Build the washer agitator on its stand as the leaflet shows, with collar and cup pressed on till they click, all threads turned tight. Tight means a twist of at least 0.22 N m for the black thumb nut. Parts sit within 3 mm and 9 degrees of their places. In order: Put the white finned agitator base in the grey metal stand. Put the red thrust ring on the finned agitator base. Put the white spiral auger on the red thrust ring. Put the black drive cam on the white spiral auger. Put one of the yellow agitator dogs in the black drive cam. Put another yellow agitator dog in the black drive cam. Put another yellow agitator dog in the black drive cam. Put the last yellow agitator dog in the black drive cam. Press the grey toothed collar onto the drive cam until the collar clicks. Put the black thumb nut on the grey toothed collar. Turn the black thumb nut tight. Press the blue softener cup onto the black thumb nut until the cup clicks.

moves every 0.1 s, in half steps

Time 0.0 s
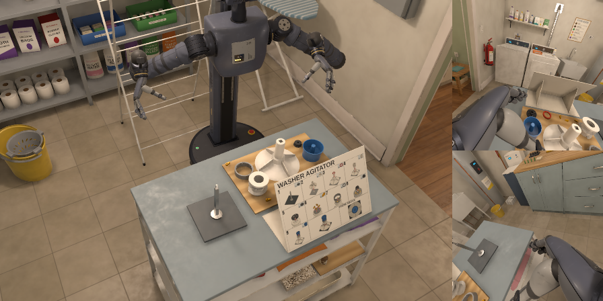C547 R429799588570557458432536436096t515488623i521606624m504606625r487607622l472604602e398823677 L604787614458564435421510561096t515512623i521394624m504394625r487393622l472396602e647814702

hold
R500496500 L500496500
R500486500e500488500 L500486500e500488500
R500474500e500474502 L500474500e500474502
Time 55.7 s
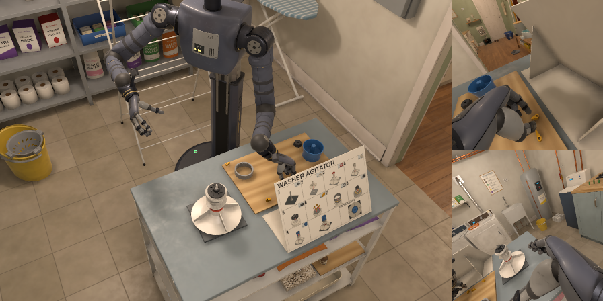C547 R434791557584547473470500405096t515488623i521606624m504606625r487607622l472604602e373794665 L573845526513593466407500464006t515469625i515438625m506457574r490460566l478461559e552822611

L517544503506494501500
L502524500
hold
L498500500
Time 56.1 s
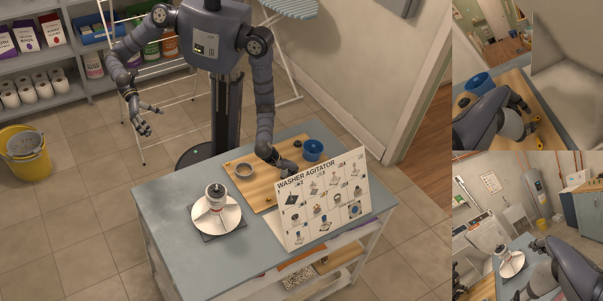C547 R434791557584547473470500405096t515488623i521606624m504606625r487607622l472604602e373794665 L575851527513594469408500461006t515469625i515438625m506457574r490460566l478461559e552822611

hold
L500502500
L500510500
L500520500
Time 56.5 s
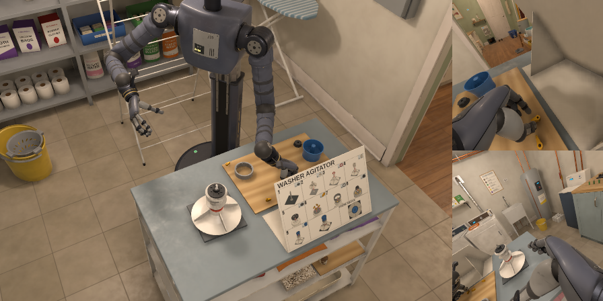C547 R434791557584547473470500405096t515488623i521606624m504606625r487607622l472604602e373794665 L575852527513594468408500461006t515469625i515438625m506457574r490460566l478461559e552822611

L500526498498502500500
L502526500t500496500i500503500
L502518500t500494500i500505500
L500510500t500494500
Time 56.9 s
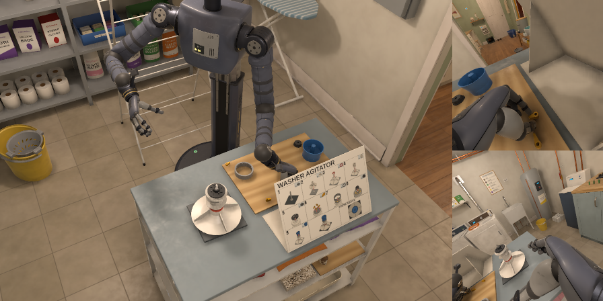C547 R434791557584547473470500405096t515488623i521606624m504606625r487607622l472604602e373794665 L575857526513594468407500462002t515466625i516440626m506457574r490460566l478461559e551823612

Lt500495500i501505500
Lt500495500i501505500
Lt500494500i501505500
Lt500496499i500503499
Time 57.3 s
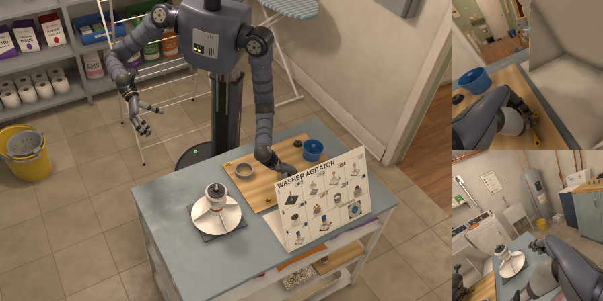C547 R434791557584547473470500405096t515488623i521606624m504606625r487607622l472604602e373794665 L575857526513594467407500462000t515462625i516444626m506457574r490460566l478461559e551823612

Lt501492497i501507497m500500498r500500498l501500498
Lm500500497r500500497
Lt500491497i501509498m500500497l501500497
Lm500500497r500500497
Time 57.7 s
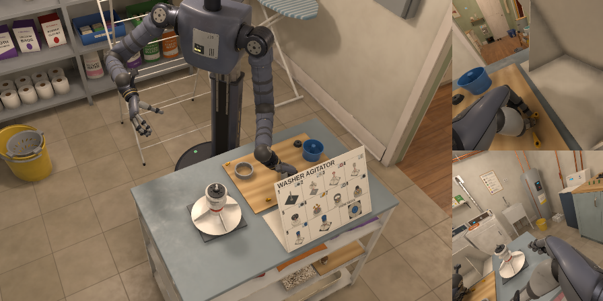C547 R434791557584547473470500405096t515488623i521606624m504606625r487607622l472604602e373794665 L575857526513594467407500462000t516461625i516445626m506456572r490460563l479461557e551823612

L500500500m500500497r500500497l500500498
L500484498
L495464497500504500500m500500497r500499497l500500498e511498492
L475448485500520500500t501493498i501506498l500499498e515496493
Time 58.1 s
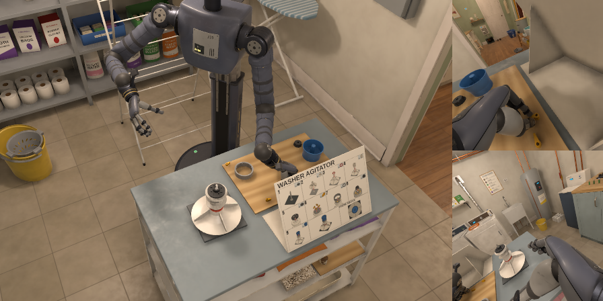C547 R434791557584547473470500405096t515488623i521606624m504606625r487607622l472604602e373794665 L575855526513594468407500462000t515461625i516446626m506456569r490460561l479461555e552823612

L448444472500538500500l500499499e513496491
L429440461500550500500r500499500e512494487
L418438455498560500500m500500501e515494483
L413438452498564500500e516492477
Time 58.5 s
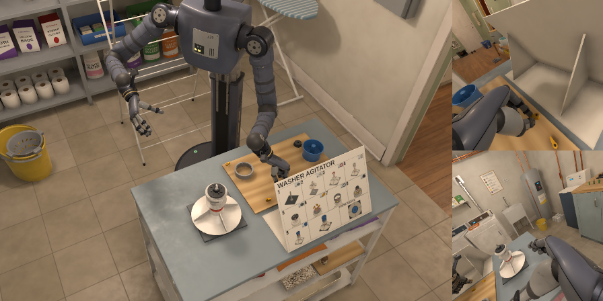C547 R434791557584547473470500405096t515488623i521606624m504606625r487607622l472604602e373794665 L563842520503594465400500492000t515461625i516445626m506456567r490459559l478460554e555821609

L413438452498564500500e514488469
L415438452498564500500e513484461
L413438450498564500500t501492498i501507497r500500501e510482455
L413438450498564500500i501508497m500500499e506480448
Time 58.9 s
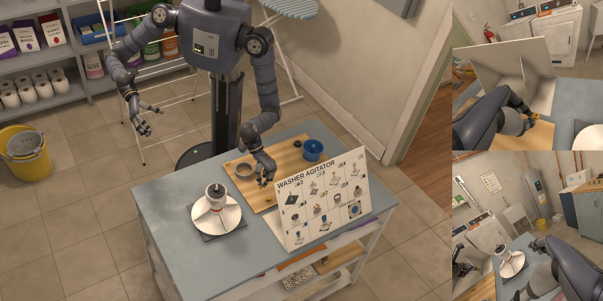C547 R434791557584547473470500405096t515488623i521606624m504606625r487607622l472604602e373794665 L540828508485593468410501544000t515461625i516445626m506456568r490458560l479460554e557818600

L413436450498564500500t501491497r500500499e505476444
L412438448498564500500m500499498l500500499
L412438448498564500500
L412436448498564502500t501492498
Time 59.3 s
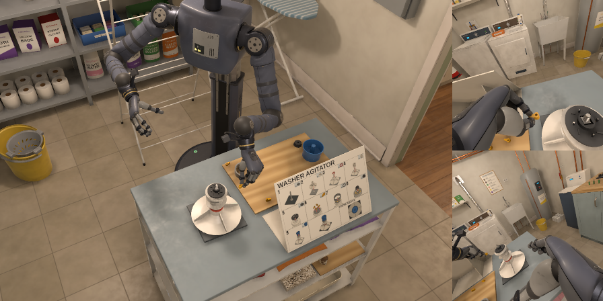C547 R434791557584547473470500405096t515488623i521606624m504606625r487607622l472604602e373794665 L523816499473593476436502577000t515461625i516445626m506456566r490458559l478460553e557812587

L415440450498564502500
L428462457498556500500
L447492468498548502500
L470516481498532502500
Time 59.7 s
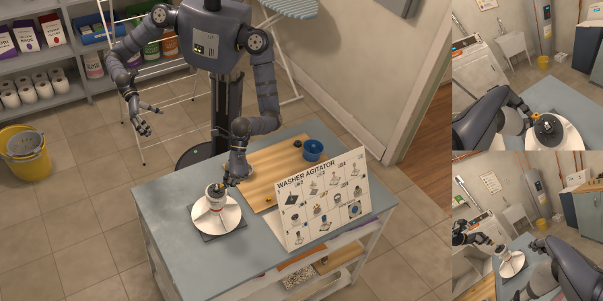C547 R434791557584547473470500405096t515488623i521606624m504606625r487607622l472604602e373794665 L506806490466593489475502597000t515461625i516445626m506455566r490458559l478460553e554805576

L490528492498518502500
L500522498t501493498
Lt501494498i501507498
Lm500501501r499500501l501500501
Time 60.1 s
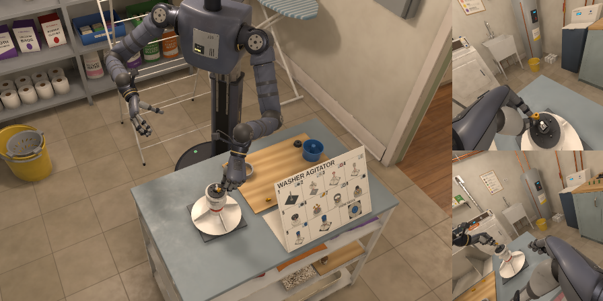C547 R434791557584547473470500405096t515488623i521606624m504606625r487607622l472604602e373794665 L503810488464593493487503599000t515461625i516445626m506455566r490458559l478460553e555805576

Lm500501502
hold
L500502500500496500500
L500504502500492500500
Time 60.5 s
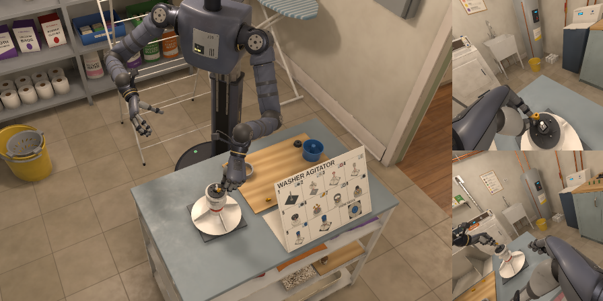C547 R434791557584547473470500405096t515488623i521606624m504606625r487607622l472604602e373794665 L503811488464593492485503599000t515461625i516445626m506456568r490459560l479460554e554805577

L500506502500488500500
L500506502502488498500
L500506502502488498500
L500508502500490500500
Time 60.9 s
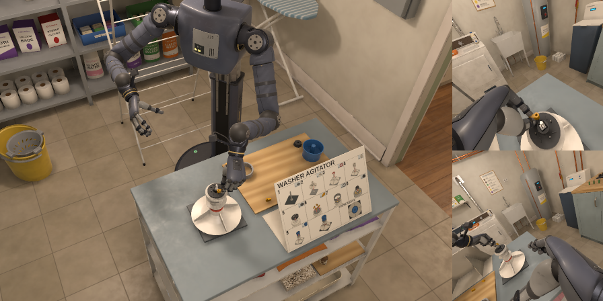C547 R434791557584547473470500405096t515488623i521606624m504606625r487607622l472604602e373794665 L503812489465593490477502597000t515461625i516445626m506456568r490459560l479460554e553807577

L500510502500492500500
L500512502
L500512502
L500512500
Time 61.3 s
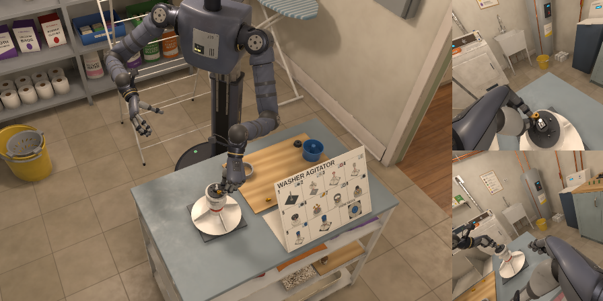C547 R434791557584547473470500405096t515488623i521606624m504606625r487607622l472604602e373794665 L503814489466593489474502597000t515461625i516445626m506456568r490459560l479460554e552808579

L500508500
hold
hold
hold
Lt501496499i501504499
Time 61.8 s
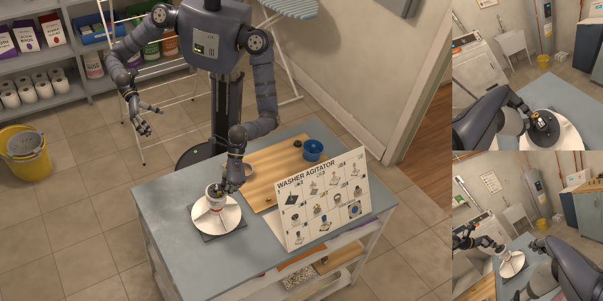C547 R434791557584547473470500405096t515488623i521606624m504606625r487607622l472604602e373794665 L503815489466593489474502597000t515461625i516445626m506456568r490459560l479460554e552808579

L500500500500498500500t500499500i500501500
Lt500501500i500499500
Lt500503500i500498500
Lt500504500i500497500
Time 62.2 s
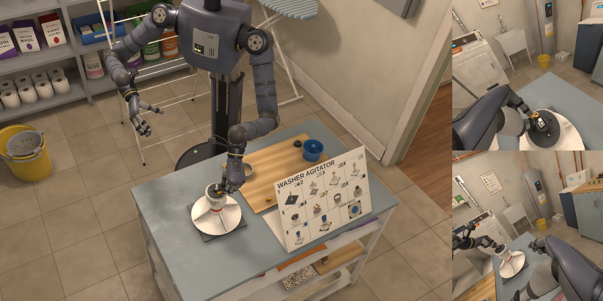C547 R434791557584547473470500405096t515488623i521606624m504606625r487607622l472604602e373794665 L503815489466593488473502596000t515463625i516443626m506456568r490459560l479460554e552808579

L500496500t500505500i499495500m500500501r500500501l500500501
L500478500t500505499i499496499m500500502r500501503l500501502
L501460506500498498500t500503499i499499499m500501503l500501503
L502456530503494495500t501504499i500497499m500501503r500501503l500501504e504492491
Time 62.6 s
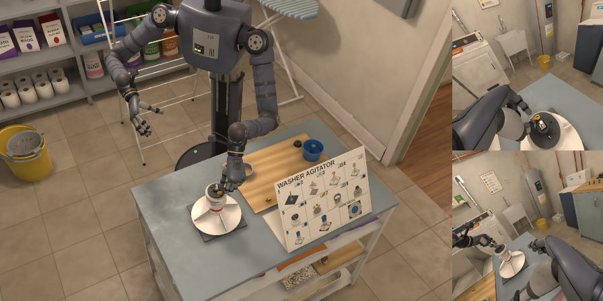C547 R434791557584547473470500405096t515488623i521606624m504606625r487607622l472604602e373794665 L504811489466593488473502596004t515467624i516440626m506456570r490459562l478461556e552807578

L503470558505492493500t500502500m500501503l501501502
L506506584506488491500i500498500m500500502r500500502l501500502
L508544602508486488500m500499502r500500502
L508560611509484486500t500499500
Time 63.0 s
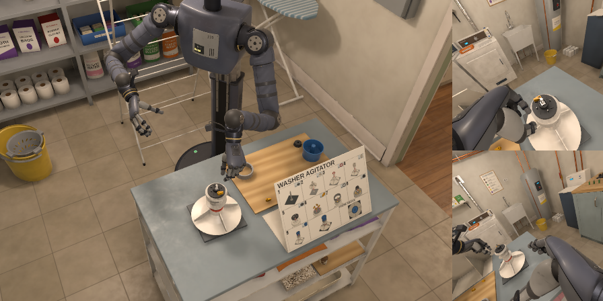C547 R434791557584547473470500405096t515488623i521606624m504606625r487607622l472604602e373794665 L505811506474596489465501594007t515470624i516438625m507457573r490460565l479461559e554811584

L506564611509484486500
L506564611509484486500e516530570
L508564613509484486500e518526572
L508564613509484486500e513524575
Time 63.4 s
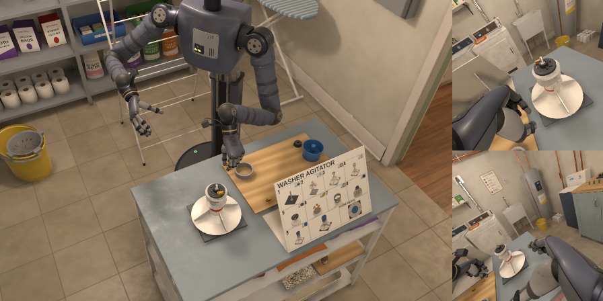C547 R434791557584547473470500405096t515488623i521606624m504606625r487607622l472604602e373794665 L507825530485599492454500589007t515469624i516438625m507456574r490460566l479461559e558818600

L508564611509482486500e509522576
L508564611509482486500
L505564609507484486500e489520600
L506566591508486488500e480516606
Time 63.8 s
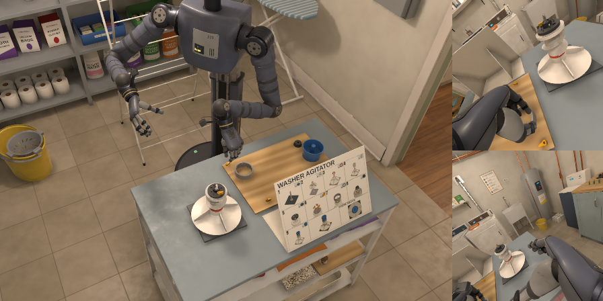C547 R434791557584547473470500405096t515488623i521606624m504606625r487607622l472604602e373794665 L509838553495600497443500582007t515469624i516438625m507456574r490460566l479461559e558822618

L503564569506490491500e489508580
L501554536505494495500
L502542510504496497500
L502524500
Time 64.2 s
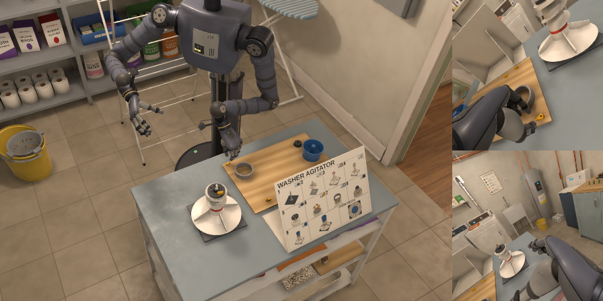C547 R434791557584547473470500405096t515488623i521606624m504606625r487607622l472604602e373794665 L510850563500600500438500578007t515469624i516438625m507456574r490460566l479461559e557823630

L500508500
hold
hold
L500510500500502500500
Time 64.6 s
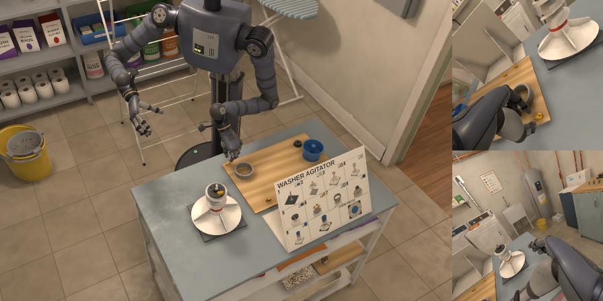C547 R434791557584547473470500405096t515488623i521606624m504606625r487607622l472604602e373794665 L510851563500600500438500578007t515469624i516438625m507456574r490460566l479461559e557823630

L500522500
L502528500
L500524500t500497500i500504500
L500516500t500496500
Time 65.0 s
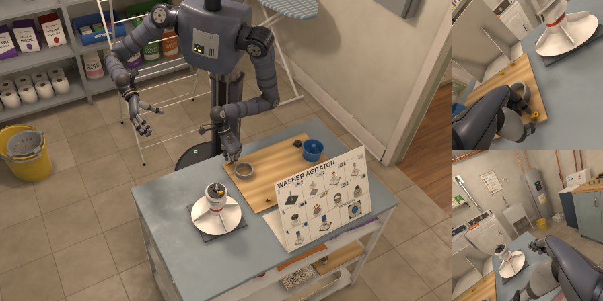C547 R434791557584547473470500405096t515488623i521606624m504606625r487607622l472604602e373794665 L510856563500600500438500579006t515468624i516438625m507456574r490460566l479461559e558823631

L500508500i500505500
Lt500496500i501505500
Li501505500
Lt500496500i501505500
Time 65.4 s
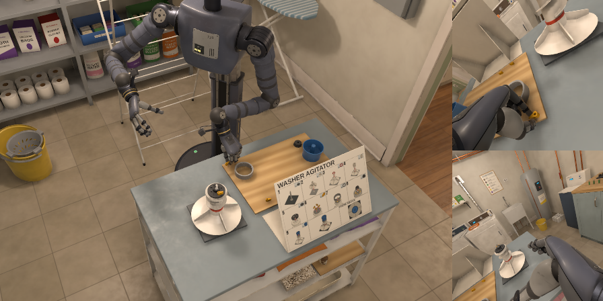C547 R434791557584547473470500405096t515488623i521606624m504606625r487607622l472604602e373794665 L510857563500600500439500579000t515464624i516444626m507456574r490460566l479461559e558823632

Lt500498500i500504500
Lt500497499i500504498
Lt501495498i501506497m500500497r500500497l500500498
Lt500492498i501507498
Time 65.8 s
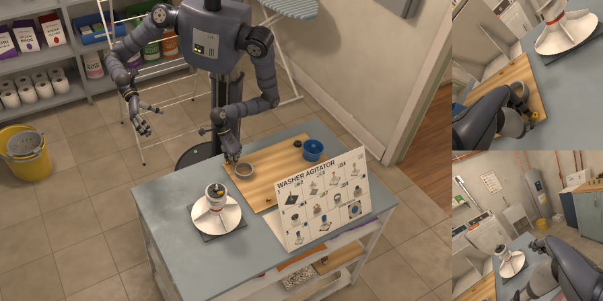C547 R434791557584547473470500405096t515488623i521606624m504606625r487607622l472604602e373794665 L510857563500600500439500579000t515463624i516446625m507456573r490460565l479461559e558823632

Lm500500497r500500497l501500497
Li501508498m500500497r500500497e508498490
L498500500t501493498m500500497l501499498e527492462
L498500500500502500500m500500497r500499498l500499498e546486434
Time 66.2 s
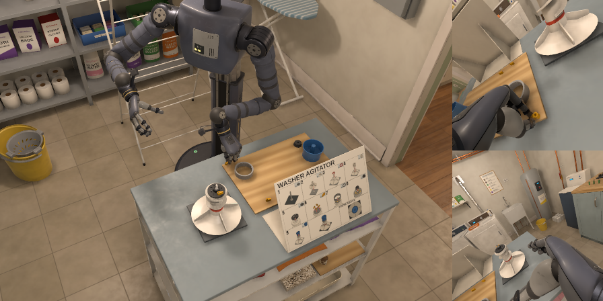C547 R434791557584547473470500405096t515488623i521606624m504606625r487607622l472604602e373794665 L510857563500600500439500579000t515462625i516446626m507456569r490460561l479461556e561822628

Lm500500497r500499498e549480419
Lr500499498l500499498e545476418
Le537470417
L500500500e531468418
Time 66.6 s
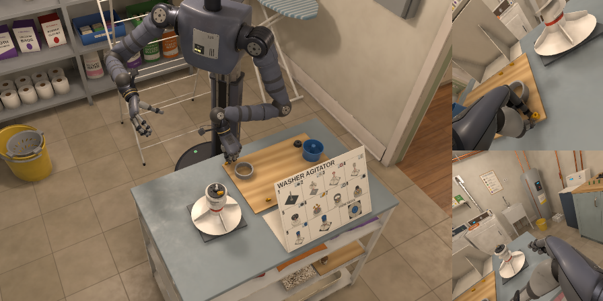C547 R434791557584547473470500405096t515488623i521606624m504606625r487607622l472604602e373794665 L510857563500600499439500579000t515462625i516447626m507456566r490459559l479459553e570817611

Le523466422
Le518462425
Le512460426
Le506460429
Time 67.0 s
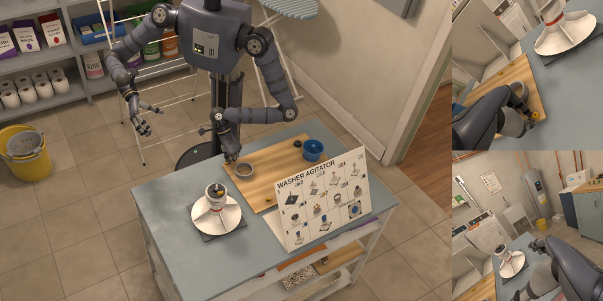C547 R434791557584547473470500405096t515488623i521606624m504606625r487607622l472604602e373794665 L510857563500600499439500579000t515462624i516447626m507456566r490459559l479459553e574809594

Le503460432
Le497458435
Le494456438
Le490456441
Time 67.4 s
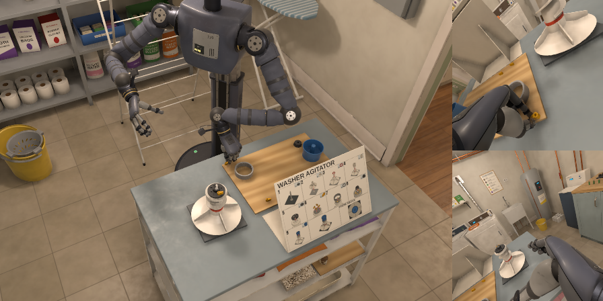C547 R434791557584547473470500405096t515488623i521606624m504606625r487607622l472604602e373794665 L510857563500600499439500579000t515462624i516447626m507456566r490459559l479459553e574800580

Le487456443
L500500500e483454446
Le479452447
Le476452450
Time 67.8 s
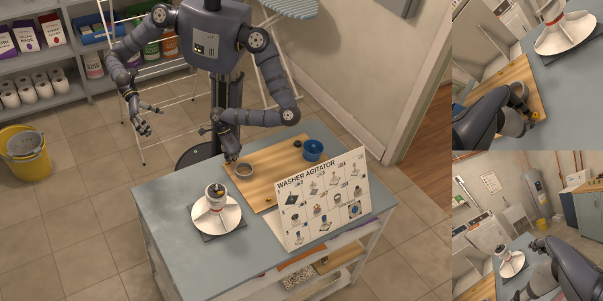C547 R434791557584547473470500405096t515488623i521606624m504606625r487607622l472604602e373794665 L510857563500600499439500579000t515462624i516447626m507456566r490459559l479459553e570790568

Le472452452
Le469452455
Le463450456
Le457448458
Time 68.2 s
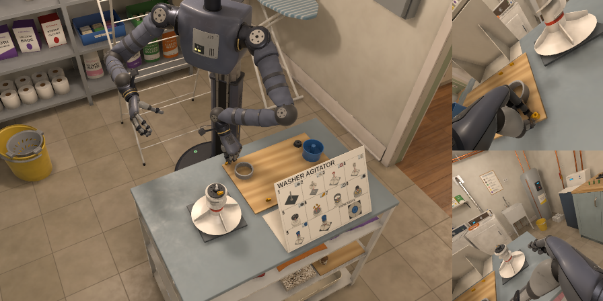C547 R434791557584547473470500405096t515488623i521606624m504606625r487607622l472604602e373794665 L510857563500600500439500579000t515462624i516447626m507456566r490459559l479459553e564780558

Le453446460
L500496500e455448466
L500478498502498498500e475456476
L499454496502496498500e495464487
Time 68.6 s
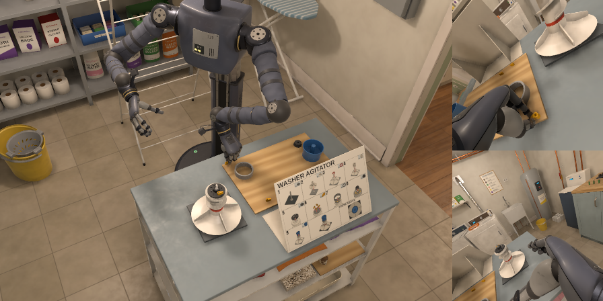C547 R434791557584547473470500405096t515488623i521606624m504606625r487607622l472604602e373794665 L510856563500600500439500579000t515462624i516447626m507456566r490459559l479459553e556769551

L499426486500492500500e516458491
L498410468500484500500e525448491
L491414434500470502500e521444492
L487426405500456502500
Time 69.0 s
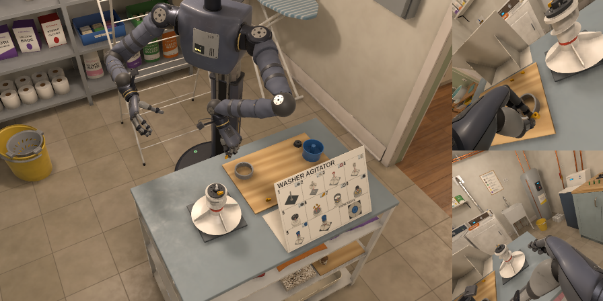C547 R434791557584547473470500405096t515488623i521606624m504606625r487607622l472604602e373794665 L509838555499600500429500570000t515462624i516447626m507456566r490459559l479459553e559758549

L486436389500450500500
L485438385500448500500
L486440387500448502500e476472491
L486440389500448502500e465470489
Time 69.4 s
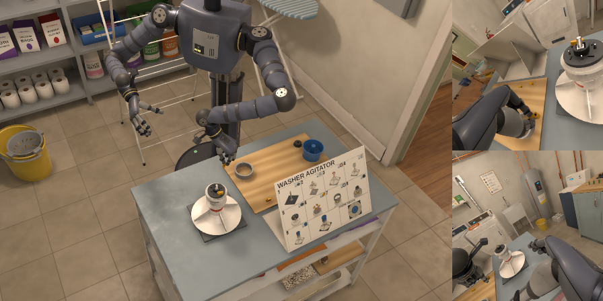C547 R434791557584547473470500405096t515488623i521606624m504606625r487607622l472604602e373794665 L506824531499600500407499538000t515462624i516447626m507456566r490459559l479459553e558752548

L486440387498450502500e453462487
L486440389498450500500e436452486
L486444397498454500500e429458490
L489452413498460500500e432474495
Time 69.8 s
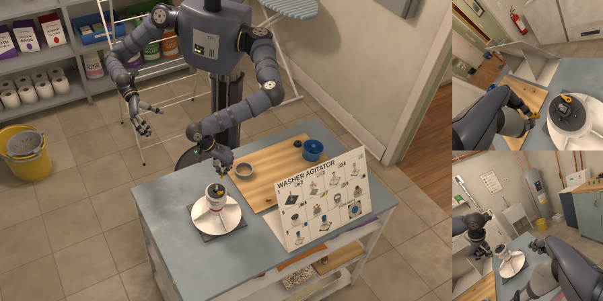C547 R434791557584547473470500405096t515488623i521606624m504606625r487607622l472604602e373794665 L503813510498600500400498506000t515462624i516447626m507456566r490459559l479459553e545743545

L495480442498470500500
L498506470498480500500
L502512489498490500500
hold
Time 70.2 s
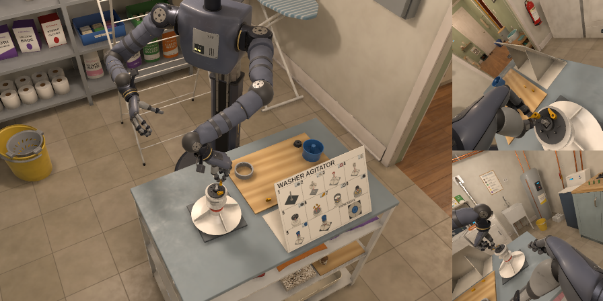C547 R434791557584547473470500405096t515488623i521606624m504606625r487607622l472604602e373794665 L501810499498600499401497485000t515462624i516447626m507456566r490459559l479459553e536743545

hold
hold
L498502500500496498500
L498506498501492494500
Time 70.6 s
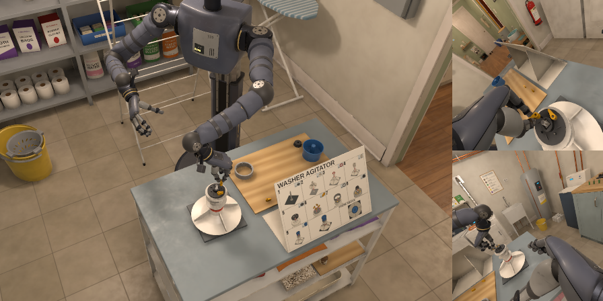C547 R434791557584547473470500405096t515488623i521606624m504606625r487607622l472604602e373794665 L502810499498600498401498484000t515462624i516447626m507456566r490459559l479459553e536744545

L498506498501492494500
L498506500501492494500t502493498r500499499
L498508500501492494500
L500510500501492494500
